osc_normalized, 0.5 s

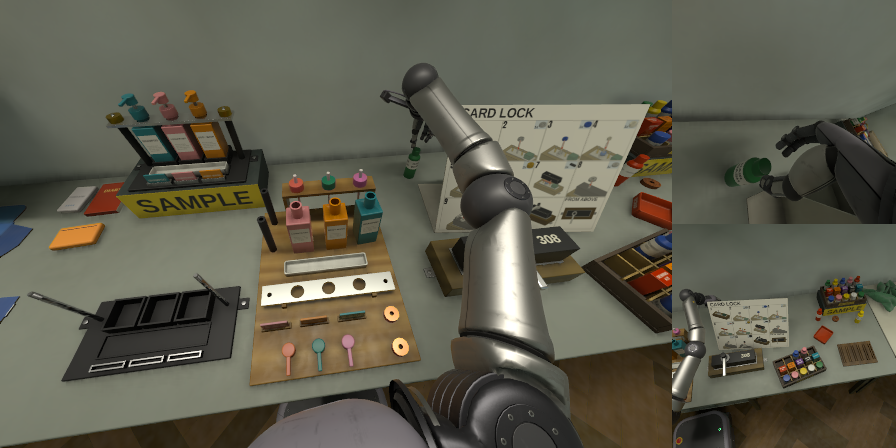R 650 -380 128, 1 0 -100, 46 -89 0, 36, tips 13 15 104, 20 64 105, 5 64 105, -8 34 55. Base. Head -13 52. Camera 125 -18 494, 60 -13 -78, -22 -98 0

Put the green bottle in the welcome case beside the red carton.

[0.000, 0.002, -0.143, 0.000, 0.000, 0.000, 0.17, -0.002, -0.020, 0.000, 0.006, 0.000, 0.000, 0.000, 0.000, 0.000, 0.000, 0.000, 0.000, 0.000, 0.000, 0.000, 0.000, 0.000]
